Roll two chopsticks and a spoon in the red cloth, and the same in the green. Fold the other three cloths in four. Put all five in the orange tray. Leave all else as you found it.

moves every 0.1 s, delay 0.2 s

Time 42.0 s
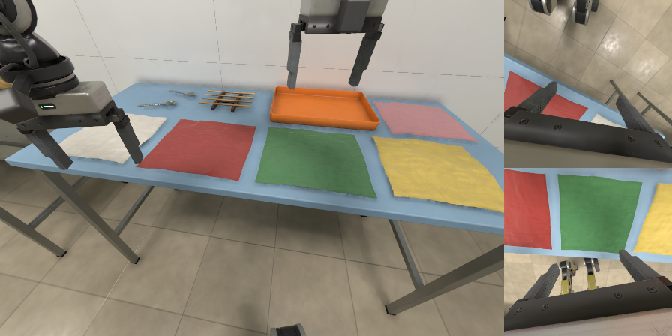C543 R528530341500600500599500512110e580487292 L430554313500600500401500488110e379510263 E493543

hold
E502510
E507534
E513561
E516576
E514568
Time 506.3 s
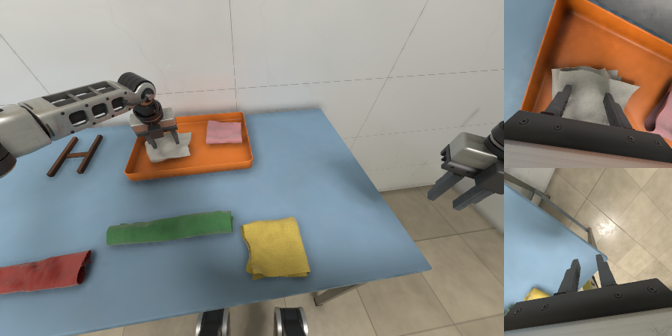C549 R588578299500600500585500448030e625525237 L424605371493597523595500530060e400540293 E500549

L493500515501507500500
L493500514501506500500
L494500511500505500500
L496500508500503500500
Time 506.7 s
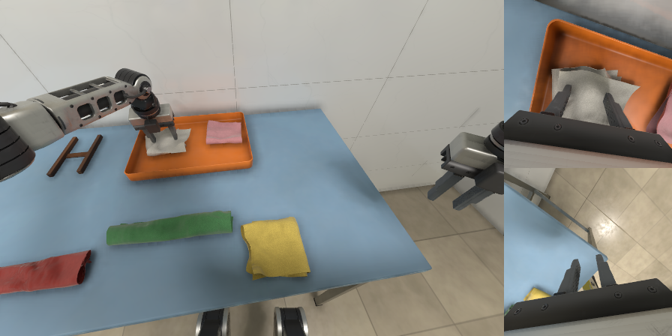C549 R588578299500600500585500448030e625525237 L421605378496597523598500520060e404540296 E500549

hold
hold
hold
hold
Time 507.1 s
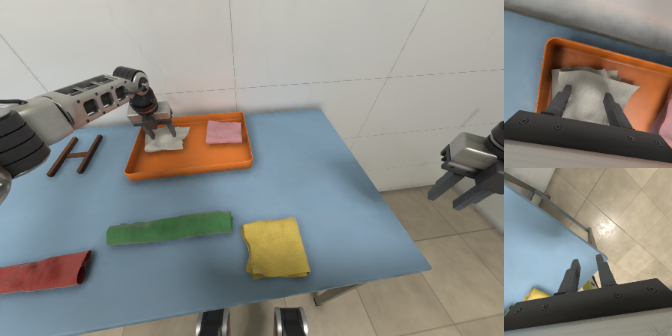C549 R588578299500600500585500448030e625525237 L419605381497597524599500515060e408540298 E500549

L500495500
L500490499
L500484498
L502480495499501500496
L507475489497501500500
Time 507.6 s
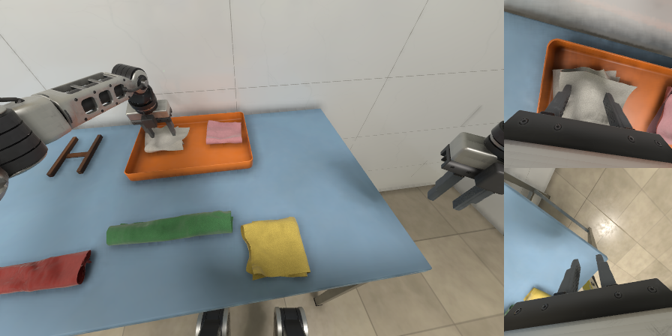C549 R588578299500600500585500448030e625525237 L419603381497597524599500515060e407539298 E500549

L514472482496500500493
L520472474496500499500
L525474469495500499500
L528480467495500499497
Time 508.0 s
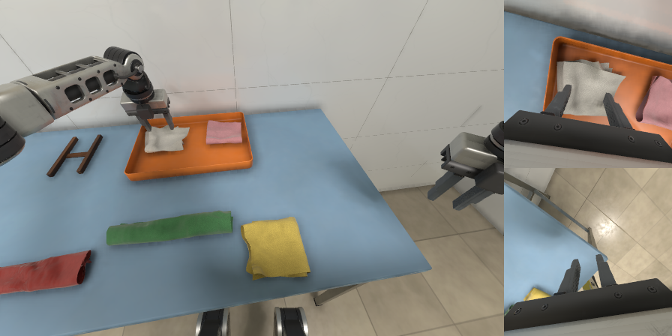C549 R588578299500600500585500448030e625525237 L422592377497598521599500515060e403535296 E500549

L530487468495500499500
L530495469495500500500
L532499470496500500500
L535500470497501500500
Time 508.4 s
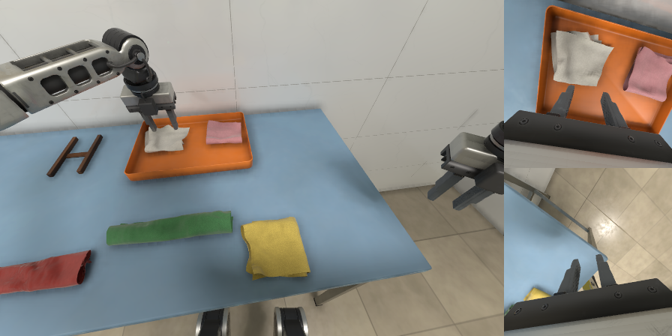C549 R588578299500600500585500448030e625525237 L434584363498599515599500515050e397532293 E500549

L538500470497501500500
L541501470497501500500
L542501470496501500500
L543500470
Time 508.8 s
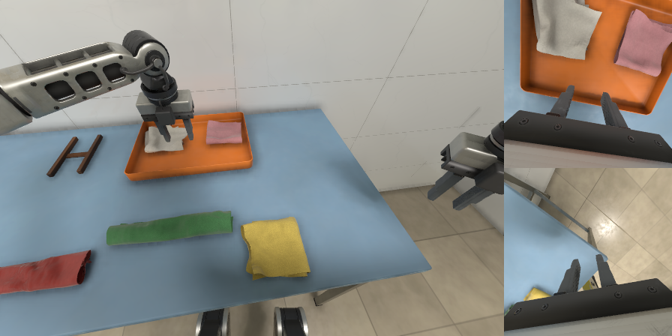C549 R588578299500600500585500448030e625525237 L448583350497599511599501514050e398532294 E500549

L543500470497500500500
L543501470497500500500
L543501470497501500497e526499512
L543500469497501500500
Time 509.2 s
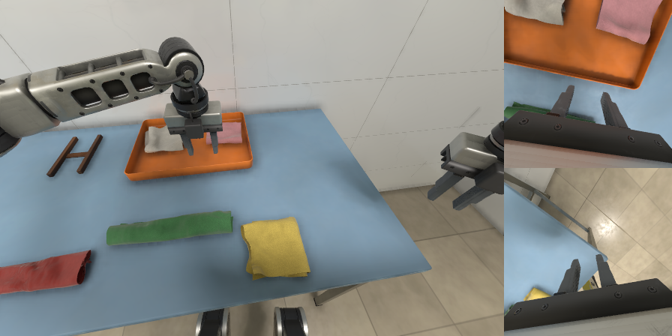C549 R588578299500600500585500448030e625525237 L467583337497600506599502513050e406533298 E500549

L541499468497501500500
L539500468497501500500
L537500467497500500500
L536502465498500500500
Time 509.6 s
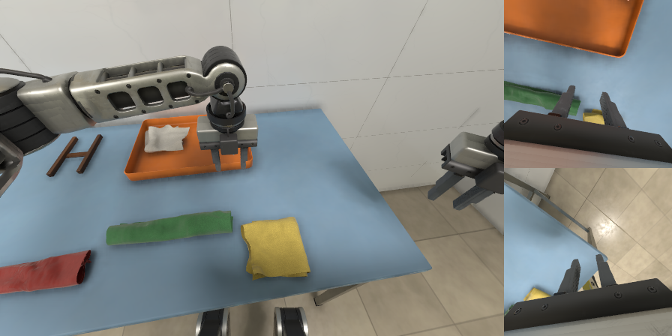C549 R588577299500600500585500448030e625525237 L485583324497600502599503512047e417533303 E500549

L535504463
L535507460
L535509460
L532511464500500500500
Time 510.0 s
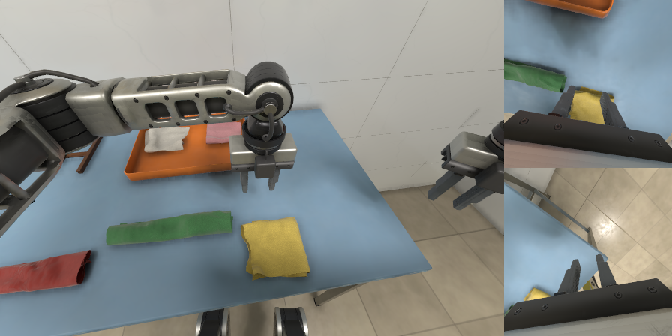C549 R588577299500600500585500448030e625525237 L501584309496600500599504511047e430535305 E500549

L527513469
L520516477
L515517486
L509516493499500500500
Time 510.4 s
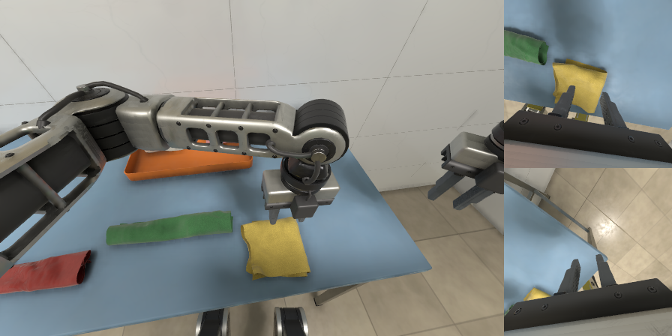C549 R588577299500600500585500448030e625525237 L515589292496600500599504511047e447539305 E500549

L504513497
L501507499
hold
hold
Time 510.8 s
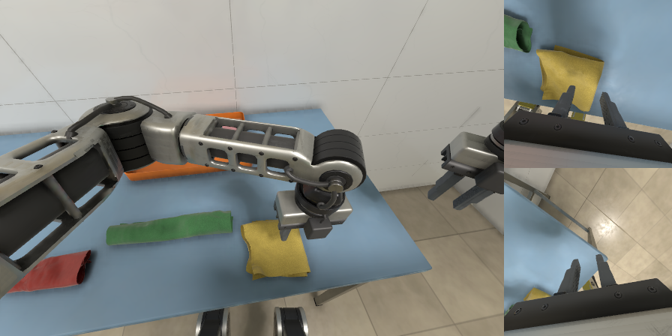C549 R588577299500600500585500448030e625525237 L518595289496600499599504511047e450542304 E500549

L500504500
L499509500
L499512500
L499513500
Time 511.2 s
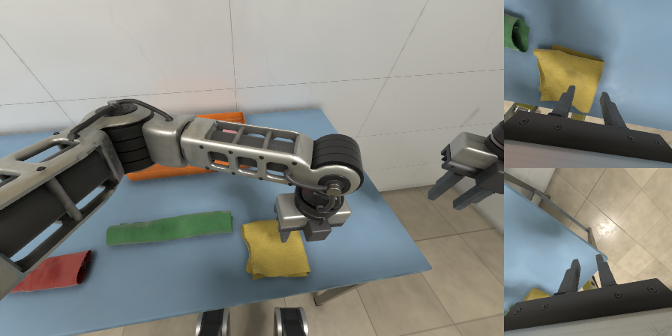C549 R588577299500600500585500448030e625525237 L518597289496600499599504511047e450542304 E500549

L500513499
L500512499
L500510500
L500508500
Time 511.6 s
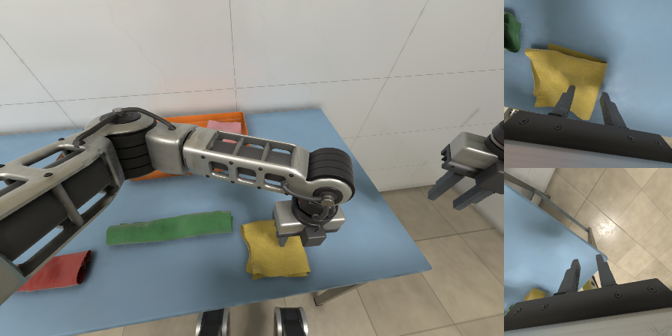C549 R588577299500600500585500448030e625525237 L518603288496600499599504511047e449545303 E500549

L500506500
L500504500
hold
hold
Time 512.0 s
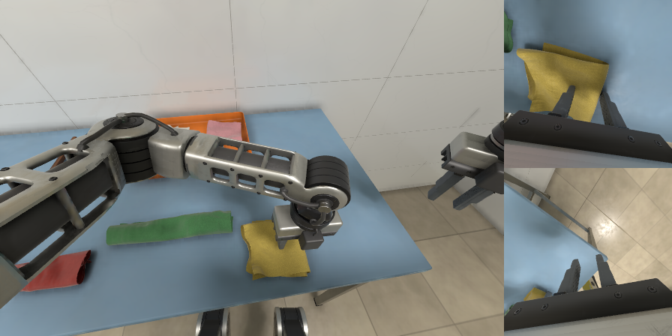C549 R588577299500600500585500448030e625525237 L518606288496600499599504511047e449546303 E500549

hold
L500500500
L500501500
hold
L500501500
L500501500
hold
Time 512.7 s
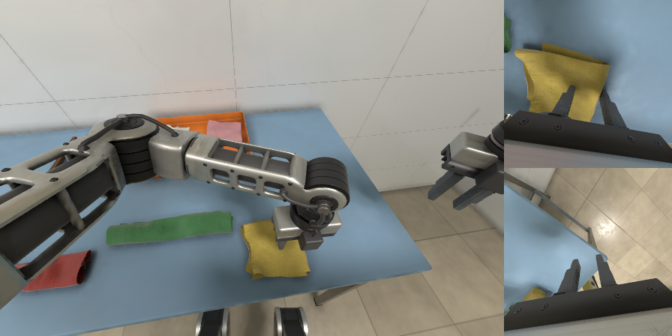C549 R588577299500600500585500448030e625525237 L518606288496600499599504511047e449547303 E500549

L500501500
L500502500
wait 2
L499501500500500500496
L498501500
L498501500500500500496
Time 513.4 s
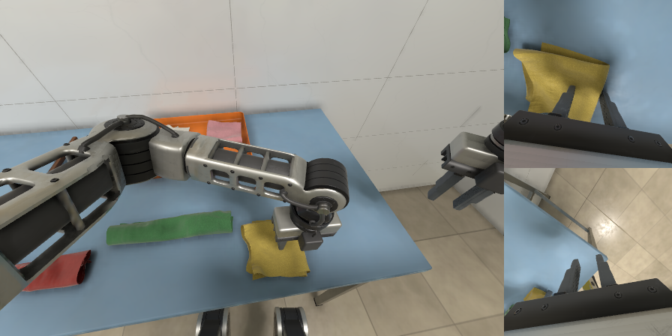C549 R588577299500600500585500448030e625525237 L518607288496600499599504511046e449547303 E500549

L498502500
L498502500500500500496
L497502499
L497502500500500500496
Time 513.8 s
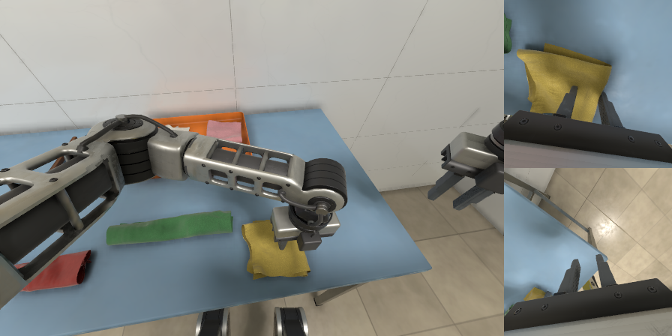C549 R588577299500600500585500448030e625525237 L517607288496600499599504511035e449547303 E500549

L497502500
L497502500500500500496
L497502500
L497503500500500500496
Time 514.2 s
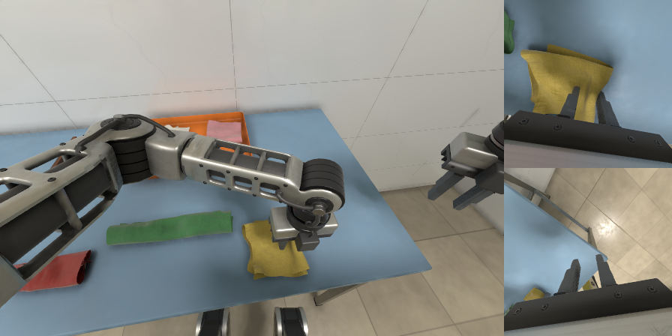C549 R588577299500600500585500448030e625525237 L517606288496600499599504511031e448547303 E500549

L497502500
L497502499500500500495
L496503499
hold
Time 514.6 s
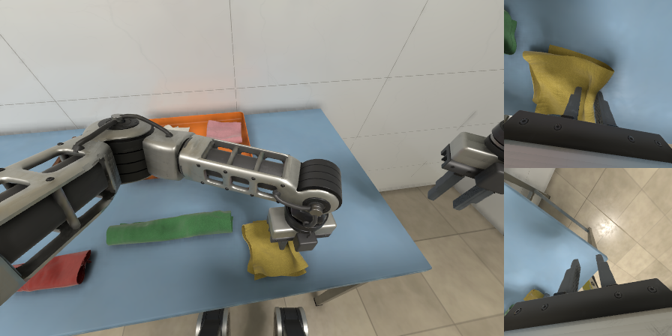C549 R588577299500600500585500448030e625525237 L516606288496600499599504511024e447547303 E500549

L498502500
hold
hold
L499502500500500501496
L498502500
